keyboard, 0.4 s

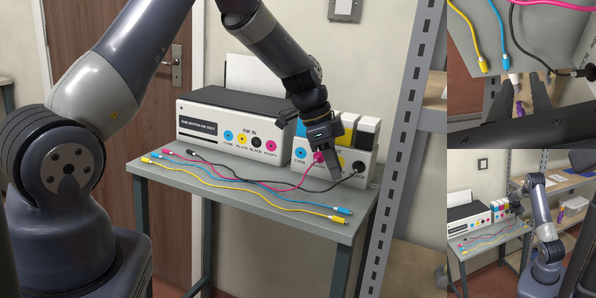R 258 369 804, 41 90 -11, 28 -1 96, 24. Camera 458, 1 38 93, 100 -3 0

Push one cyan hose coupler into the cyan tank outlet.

> d2 f25 s20 e13
